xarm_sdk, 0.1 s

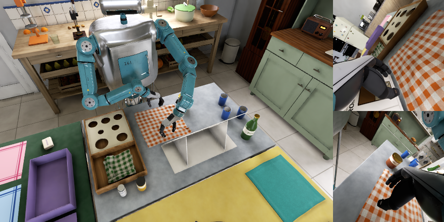R 299 44 61, 0 0 -100, 31 95 0, 49, tips 15 15 125, 21 78 125, 4 79 125. L 544 -2 60, 16 -3 -99, 8 100 -2, 48, tips 15 -15 125, 21 -78 125, 4 -78 125. Base. Camera 1074 -368 928, -57 38 -73, 53 85 2
right.set_servo_cartesian([298.9, 44.1, 61.3, 179.8, -0.2, 161.9])
right.set_gripper_position(431)
right.move_thumb(15.3, 14.8, 124.8)
right.move_index(21.2, 78.3, 125.3)
right.move_middle(4.0, 78.6, 125.2)
left.set_servo_cartesian([544.4, -1.9, 60.4, -179.0, 9.1, 175.5])
left.set_gripper_position(424)
left.move_thumb(15.4, -15.4, 124.7)
left.move_index(21.2, -78.5, 125.3)
left.move_middle(4.1, -78.3, 125.2)
base.move(0.0, 0.0, 0.0)

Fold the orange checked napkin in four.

right.set_servo_cartesian([296.1, 45.1, 50.3, 179.8, -0.2, 162.4])
right.set_gripper_position(434)
right.move_thumb(15.2, 14.5, 125.2)
right.move_index(21.2, 77.7, 125.5)
right.move_middle(4.1, 77.7, 125.2)
left.set_servo_cartesian([543.5, 1.6, 49.4, -179.0, 9.1, 176.0])
left.set_gripper_position(426)
left.move_thumb(15.5, -15.2, 124.7)
left.move_index(21.2, -78.5, 125.2)
left.move_middle(4.1, -77.9, 125.2)
base.move(0.1, 0.1, 0.0)
